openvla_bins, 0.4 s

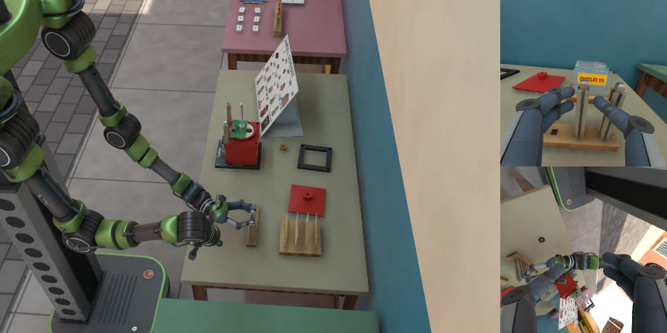R -174 198 1529, -37 3 93, -85 -42 -32, 55, tips 0 -37 145, 12 35 146, -12 36 146. L 3 183 1789, 99 15 6, -7 74 -67, 27, tips 0 23 145, 12 -21 147, -12 -22 147. Base. Camera 1538, 0 -68 -74

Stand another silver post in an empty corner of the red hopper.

128 128 128 128 128 128 113 128 128 128 128 128 128 128 128 128 128 128 128 128 128 128 27 128 125 128 128 132 128 128 132 128 128 128 128
